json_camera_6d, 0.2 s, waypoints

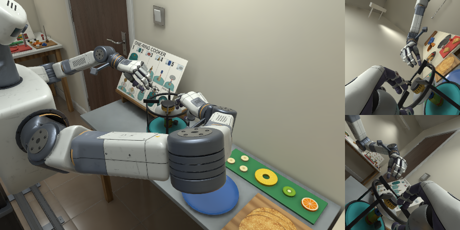R 38 -12 937, -22 29 93, -48 -86 15, 34, tips 15 22 124, 24 71 125, 6 72 126, -10 40 66, -21 39 59. L -112 -114 1055, 59 74 31, -60 16 79, 35, tips 15 -22 124, 24 -71 125, 6 -72 125, -10 -40 66, -21 -38 59. Base. Camera 820, 2 -83 -56
{"right": {"position": [0.038, -0.012, 0.937], "rotation": [-0.848, 0.415, -0.328, -0.481, -0.863, 0.153], "gripper": 0.034, "thumb": [0.015, 0.022, 0.124], "index": [0.024, 0.071, 0.125], "middle": [0.006, 0.072, 0.126], "ring": [-0.010, 0.040, 0.066], "little": [-0.021, 0.039, 0.059]}, "left": {"position": [-0.112, -0.114, 1.055], "rotation": [-0.537, 0.650, -0.538, -0.599, 0.155, 0.786], "gripper": 0.035, "thumb": [0.015, -0.022, 0.124], "index": [0.024, -0.071, 0.125], "middle": [0.006, -0.072, 0.125], "ring": [-0.010, -0.040, 0.066], "little": [-0.021, -0.038, 0.059]}, "base": [0.000, 0.000, 0.000]}

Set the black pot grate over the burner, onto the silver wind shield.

{"right": {"position": [0.026, -0.010, 0.906], "rotation": [-0.847, 0.416, -0.329, -0.448, -0.894, 0.024], "gripper": 0.034, "thumb": [0.015, 0.021, 0.124], "index": [0.024, 0.071, 0.125], "middle": [0.006, 0.072, 0.126], "ring": [-0.010, 0.039, 0.065], "little": [-0.021, 0.039, 0.060]}, "left": {"position": [-0.147, -0.139, 1.035], "rotation": [-0.538, 0.648, -0.538, -0.599, 0.155, 0.786], "gripper": 0.034, "thumb": [0.015, -0.022, 0.124], "index": [0.024, -0.071, 0.125], "middle": [0.006, -0.072, 0.125], "ring": [-0.010, -0.040, 0.066], "little": [-0.021, -0.039, 0.059]}, "base": [0.000, 0.000, 0.000]}
